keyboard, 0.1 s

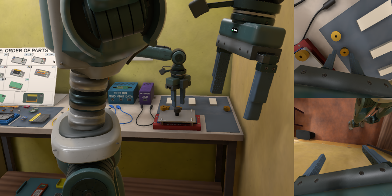R 136 162 456, -17 98 -2, -21 -2 98, 110. L 127 456 1240, 0 100 0, 78 0 62, 39. Base. Camera 500, -1 33 94, 100 3 0

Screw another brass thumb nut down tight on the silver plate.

L> f2 q3
